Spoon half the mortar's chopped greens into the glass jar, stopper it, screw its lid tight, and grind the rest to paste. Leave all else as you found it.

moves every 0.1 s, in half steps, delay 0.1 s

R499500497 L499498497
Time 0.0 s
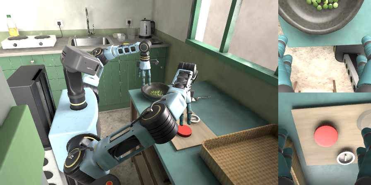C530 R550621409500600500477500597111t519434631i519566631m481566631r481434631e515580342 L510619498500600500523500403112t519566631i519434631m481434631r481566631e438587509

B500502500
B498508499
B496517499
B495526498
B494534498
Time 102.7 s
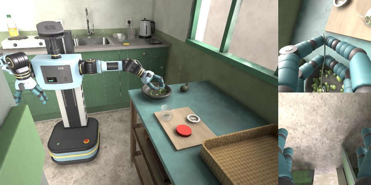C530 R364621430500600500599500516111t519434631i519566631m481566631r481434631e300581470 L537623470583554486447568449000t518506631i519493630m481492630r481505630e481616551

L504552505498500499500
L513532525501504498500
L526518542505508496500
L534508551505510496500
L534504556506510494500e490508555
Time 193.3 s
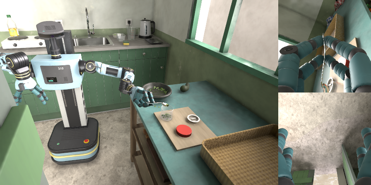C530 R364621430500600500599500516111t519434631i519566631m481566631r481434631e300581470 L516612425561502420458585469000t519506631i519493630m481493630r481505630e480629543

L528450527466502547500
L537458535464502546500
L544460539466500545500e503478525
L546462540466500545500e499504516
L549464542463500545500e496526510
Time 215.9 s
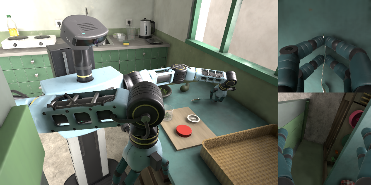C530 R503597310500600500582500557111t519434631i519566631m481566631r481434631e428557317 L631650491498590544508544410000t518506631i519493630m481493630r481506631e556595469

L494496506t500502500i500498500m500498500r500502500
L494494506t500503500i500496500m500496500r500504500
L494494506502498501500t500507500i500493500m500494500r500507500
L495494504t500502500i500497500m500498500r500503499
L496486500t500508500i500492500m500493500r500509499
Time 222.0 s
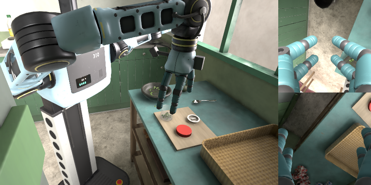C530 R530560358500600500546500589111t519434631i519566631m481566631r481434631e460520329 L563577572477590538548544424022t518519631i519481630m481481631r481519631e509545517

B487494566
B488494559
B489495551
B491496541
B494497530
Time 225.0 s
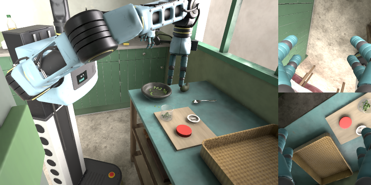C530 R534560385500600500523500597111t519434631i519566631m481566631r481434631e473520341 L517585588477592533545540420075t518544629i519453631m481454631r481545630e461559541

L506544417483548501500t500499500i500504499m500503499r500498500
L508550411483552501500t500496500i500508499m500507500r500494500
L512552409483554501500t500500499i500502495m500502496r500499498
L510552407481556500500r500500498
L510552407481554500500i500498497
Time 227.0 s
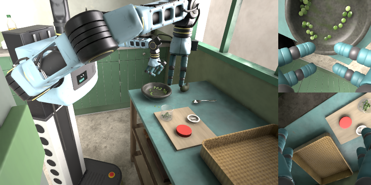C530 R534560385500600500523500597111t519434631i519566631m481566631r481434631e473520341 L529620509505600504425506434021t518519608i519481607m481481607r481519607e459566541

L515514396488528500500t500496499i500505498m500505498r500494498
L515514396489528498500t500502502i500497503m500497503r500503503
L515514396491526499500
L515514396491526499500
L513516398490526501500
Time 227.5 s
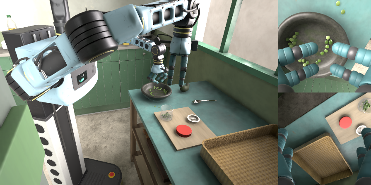C530 R534560385500600500523500597111t519434631i519566631m481566631r481434631e473520341 L533624487505600497413503450020t518518609i519482608m481482608r481518608e475552536

L512522404488528500500e576436446
L509532416491524499500e572440441
L508548434492518498500e567452438
L505566454494512499500e561470439
L502584471496506500500e558484440
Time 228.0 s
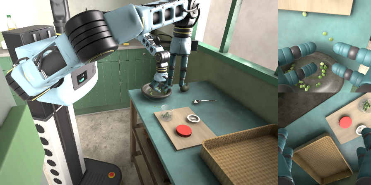C530 R534560385500600500523500597111t519434631i519566631m481566631r481434631e473520341 L536631469503600492406500466022t518519609i519481609m481481609r481519609e490540524

L501598487e558494437
L500606496e556512440
L498588499
L497554498
L496522500
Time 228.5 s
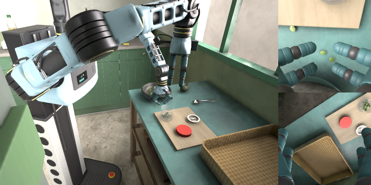C530 R535560385500600500523500597111t519434631i519566631m481566631r481434631e473520341 L537651467503600491405499467022t518519609i519481609m481481609r481519609e500542513

hold
hold
hold
hold
hold
L500500500
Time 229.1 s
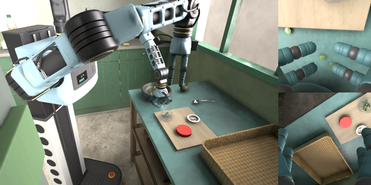C530 R534560385500600500523500597111t519434631i519566631m481566631r481434631e473520341 L537652467503599490405500467022t518519609i519481609m481481609r481519609e500542513

hold
hold
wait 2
L499502502500498500500t500498499i500504498m500504498r500496498
L499506502500496500500t500499500i500500501m500500501r500499500
L501510503501494498500t500497499i500505498m500505498r500495498
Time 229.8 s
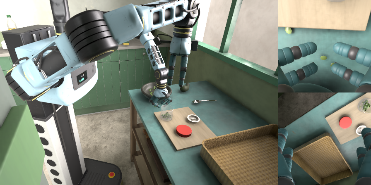C530 R534560385500600500523500597111t519434631i519566631m481566631r481434631e473520341 L537653467503599490406500466019t518518608i519483608m481483608r481517608e501543513

L499510502501494498500t500500501i500499501m500499501r500500501
L500510500t500498499i500504498m500504498r500496498
L498510499t500500501i500499501m500499501r500501501
L498510499
L498510499e509500485
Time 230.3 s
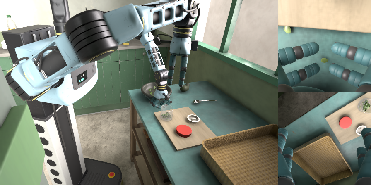C530 R534560385500600500523500597111t519434631i519566631m481566631r481434631e473520341 L537656468504599491407500464017t518517609i519484608m481484608r481516608e502544512

L498510499e513498480
L498510499e514498478
L498510499e513494475
L497510498e512496477
L497506501e510496480
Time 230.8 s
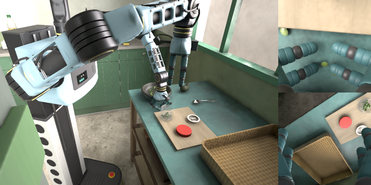C530 R534560385500600500523500597111t519434631i519566631m481566631r481434631e473520341 L537658468504599491407501464017t518517609i519484609m481483608r481516608e504542507

L498498499r500501501e500506504
Le498508508
Lm500499501
hold
Lr500501501
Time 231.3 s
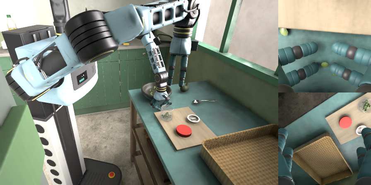C530 R534560385500600500523500597111t519434631i519566631m481566631r481434631e473520341 L538658468504599491407500464017t518517609i519484609m481483609r481517609e504543508

hold
Lt500495500i500504501m500505501r500496501
L497498501i500504500m500505500
Lt500498499i500503499m500503499r500497499
L497500501t500494496i500509494m500509494r500491494
Lt500491493i500514490m500513490r500486490
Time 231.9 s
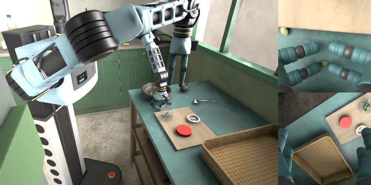C530 R534560385500600500523500597111t519434631i519566631m481566631r481434631e473520341 L537658468504599491407500464003t518510607i519491606m481491606r481509606e504543508

Lt500488491i500517486m500517486r500483486
Lt500498504i500501505m500501505r500499505
Li500500506m500500506r500500506
Lt500498503m500501504r500499504
L497500501t500495500i500504501m500504501r500496501
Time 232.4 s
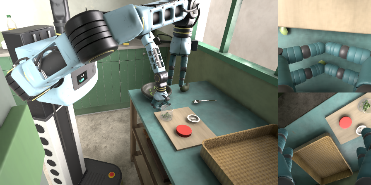C530 R534560385500600500523500597111t519434631i519566631m481566631r481434631e473520341 L537658468504599491407501464000t518507610i519494609m481494608r481507610e503542508

Lt500494499i500505500m500504501r500494499
Lt500494499m500505500
L498500499i500506498m500505499r500494499
Lt500492493i500511491m500509493r500490492
Lt500487486i500519481m500517483r500482482
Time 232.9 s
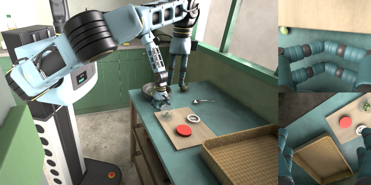C530 R534560385500600500523500597111t519434631i519566631m481566631r481434631e473520341 L537658468504599491407501464000t519505611i519494611m481495610r481506610e503542508

Lt500483481i500524473m500522475r500477474
Li500523474
L497498501t500484484i500523475m500521478r500478476
hold
hold
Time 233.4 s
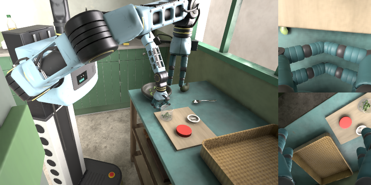C530 R534560385500600500523500597111t519434631i519566631m481566631r481434631e473520341 L537658468504599491407500464000t519504610i519495610m481496609r481505610e503542508

hold
hold
hold
hold
hold
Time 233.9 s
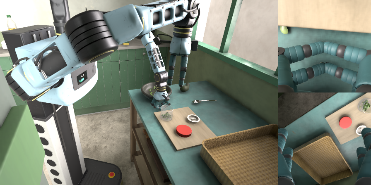C530 R534560385500600500523500597111t519434631i519566631m481566631r481434631e473520341 L537658468504599491407500464000t519504610i519495610m481496609r481505610e503542508

hold
hold
hold
hold
hold
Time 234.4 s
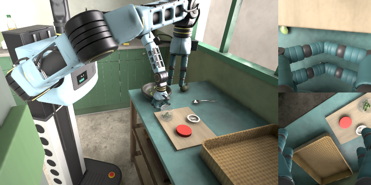C530 R534560385500600500523500597111t519434631i519566631m481566631r481434631e473520341 L537658468504599491407500464000t519504610i519495610m481496609r481505610e503542508

hold
hold
hold
hold
hold
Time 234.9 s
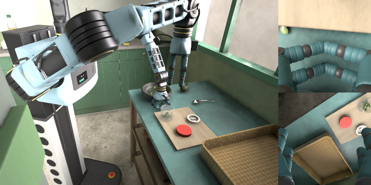C530 R534560385500600500523500597111t519434631i519566631m481566631r481434631e473520341 L537658468504599491407500464000t519504610i519495610m481496609r481505610e503542508

hold
hold
hold
hold
hold
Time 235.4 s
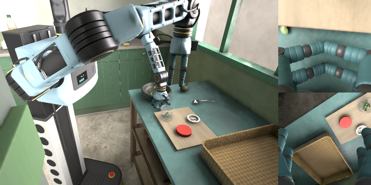C530 R534560385500600500523500597111t519434631i519566631m481566631r481434631e473520341 L537658468504599491407500464000t519504610i519495610m481496609r481505610e503542508

hold
hold
hold
hold
hold
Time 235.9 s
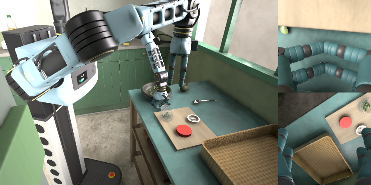C530 R534560385500600500523500597111t519434631i519566631m481566631r481434631e473520341 L537658468504599491407500464000t519504610i519495610m481496609r481505610e503542508

hold
hold
hold
hold
hold
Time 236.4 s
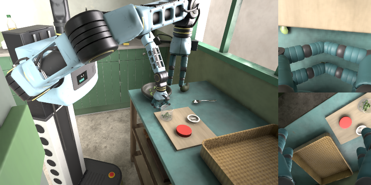C530 R534560385500600500523500597111t519434631i519566631m481566631r481434631e473520341 L537658468504599491407500464000t519504610i519495610m481496609r481505610e503542508

hold
hold
hold
hold
hold
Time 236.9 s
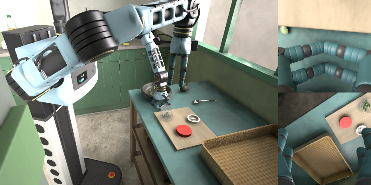C530 R534560385500600500523500597111t519434631i519566631m481566631r481434631e473520341 L537658468504599491407500464000t519504610i519495610m481496609r481505610e503542508

hold
hold
hold
hold
hold
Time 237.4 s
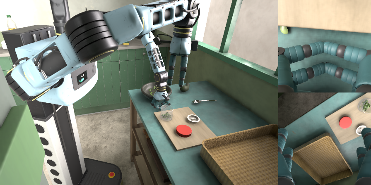C530 R534560385500600500523500597111t519434631i519566631m481566631r481434631e473520341 L537658468504599491407500464000t519504610i519495610m481496609r481505610e503542508

hold
hold
hold
hold
hold
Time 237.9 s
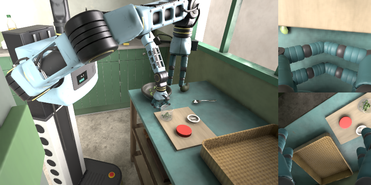C530 R534560385500600500523500597111t519434631i519566631m481566631r481434631e473520341 L537658468504599491407500464000t519504610i519495610m481496609r481505610e503542508

L497492498
L497484498
L498480499
L498480499
L498486499
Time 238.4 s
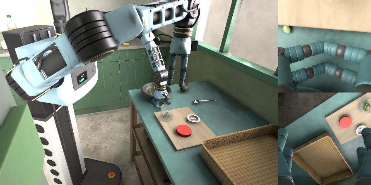C530 R534560385500600500523500597111t519434631i519566631m481566631r481434631e473520341 L537655468504599491407501464000t519504610i519495610m481496609r481505610e502541509

hold
hold
hold
hold
hold
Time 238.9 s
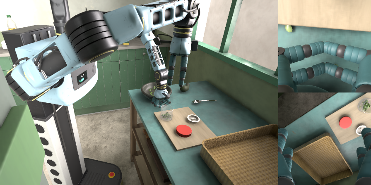C530 R534560385500600500523500597111t519434631i519566631m481566631r481434631e473520341 L537654468504599491407500464000t519504610i519495610m481496609r481505610e502541510

hold
hold
hold
hold
hold
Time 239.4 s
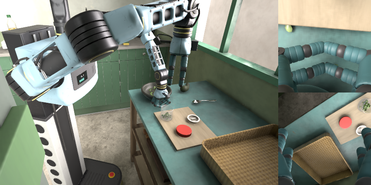C530 R534560385500600500523500597111t519434631i519566631m481566631r481434631e473520341 L537654468504599491407500464000t519504610i519495610m481496609r481505610e502541510

hold
hold
hold
hold
hold
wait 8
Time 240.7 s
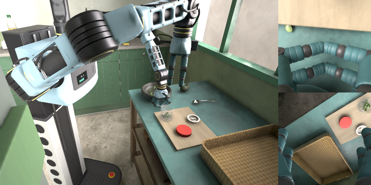C530 R534560385500600500523500597111t519434631i519566631m481566631r481434631e473520341 L537654468504599491407500464000t519504610i519495610m481496609r481505610e502541510

hold
hold
hold
hold
hold
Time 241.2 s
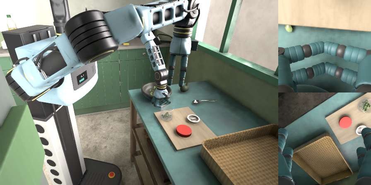C530 R534560385500600500523500597111t519434631i519566631m481566631r481434631e473520341 L537654468504599491407500464000t519504610i519495610m481496609r481505610e502541510

hold
hold
hold
hold
hold
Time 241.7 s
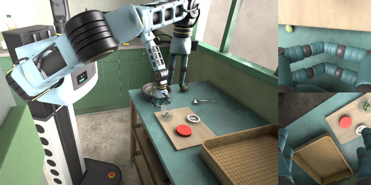C530 R534560385500600500523500597111t519434631i519566631m481566631r481434631e473520341 L537654468504599491407500464000t519504610i519495610m481496609r481505610e502541510

hold
hold
hold
hold
hold
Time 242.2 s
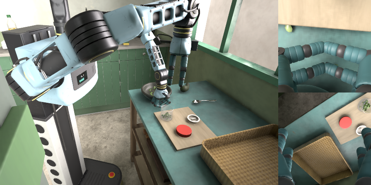C530 R534560385500600500523500597111t519434631i519566631m481566631r481434631e473520341 L537654468504599491407500464000t519504610i519495610m481496609r481505610e502541510

hold
hold
hold
hold
hold
hold
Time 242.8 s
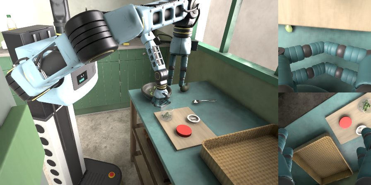C530 R534560385500600500523500597111t519434631i519566631m481566631r481434631e473520341 L537654468504599491407500464000t519504610i519495610m481496609r481505610e502541510

hold
hold
hold
hold
L497470498
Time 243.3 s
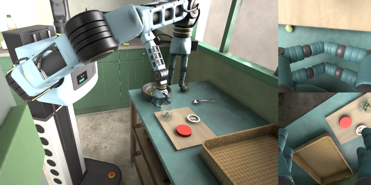C530 R534560385500600500523500597111t519434631i519566631m481566631r481434631e473520341 L537654468504599491407500464000t519504610i519495610m481496609r481505610e502541510

L497442498
L497422498
L497418501499500502500
L497428512
L496440530
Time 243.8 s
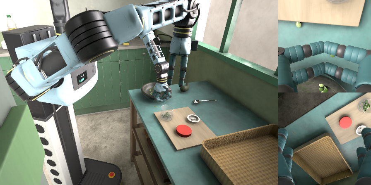C530 R534560385500600500523500597111t519434631i519566631m481566631r481434631e473520341 L537639469504599490407500464000t519504610i519495610m481496609r481505610e495534516

L494462555
L492480577502500501500
L491492591
L491496598
L490498600e441528550
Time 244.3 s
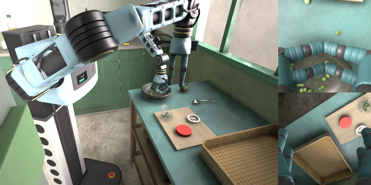C530 R534560385500600500523500597111t519434631i519566631m481566631r481434631e473520341 L536635484504599489407500464000t519504610i519495610m481496609r481505610e483537528

L490500600e442528544
L490506593e454526533
L490516581
L492530559
L494540536
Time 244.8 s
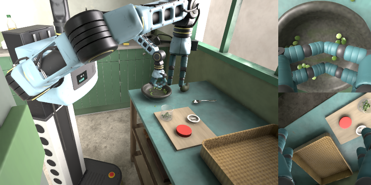C530 R534560385500600500523500597111t519434631i519566631m481566631r481434631e473520341 L535638503504599489407500464000t519504610i519495610m481496609r481505610e473543535

L496550518t500491489i500516483m500514486r500485484
L496552507t500504496i500500494m500498496r500500495
L496538502t500513499i500488499m500486500r500512499
Lt500513501i500486501m500486501r500513500
hold
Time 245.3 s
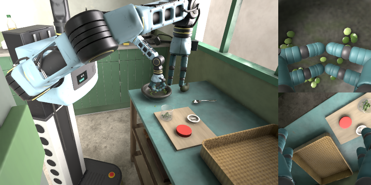C530 R534560385500600500523500597111t519434631i519566631m481566631r481434631e473520341 L535647505503599490407499464012t519515609i519487608m481486608r481513608e475548535

hold
hold
hold
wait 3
L496496500
hold
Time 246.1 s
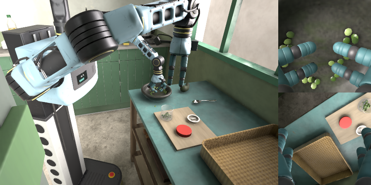C530 R534560385500600500523500597111t519434631i519566631m481566631r481434631e473520341 L535647505503599490407500464021t519519609i519481609m481481609r481519609e475548535

hold
hold
L497466498
L497440493t500499500i500501500m500501500r500499500e480480506
L493430477500506500500
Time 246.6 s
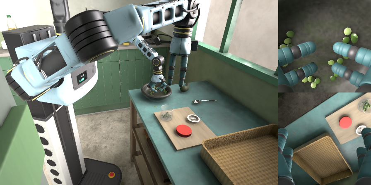C530 R535560385500600500523500597111t519434631i519566631m481566631r481434631e473520341 L535644505504599490407500464021t519519609i519481609m481481609r481519609e473547536

L489442460500512500500
L486464435500518500500
L484482415500522500500
L482494404500526500500
L482496400500528500500
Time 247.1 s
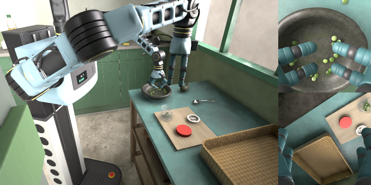C530 R534560385500600500523500597111t519434631i519566631m481566631r481434631e473520341 L533635493503599490403500474020t519518609i519482609m481482609r481518609e476542534

L481498397499530502500
L483500398497528501500
L485512411497524501500
L486526431498520499500
L488546455
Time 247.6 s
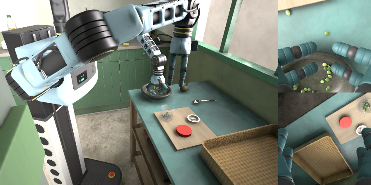C530 R534560385500600500523500597111t519434631i519566631m481566631r481434631e473520341 L530637472500600491400500495019t519518609i519482609m481482609r481518609e489536523

L490562478
L495572492
L497574501497502501500
L496552502
L497526501
